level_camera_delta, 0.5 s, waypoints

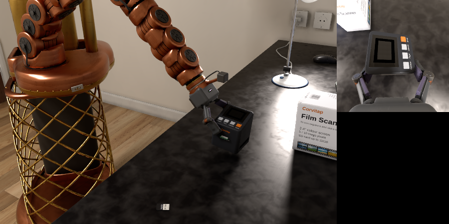R 149 522 910, 55 73 -40, -58 0 -81, 88. Camera 601, -2 46 89, 100 4 0

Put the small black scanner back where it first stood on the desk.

R517510494499522499490
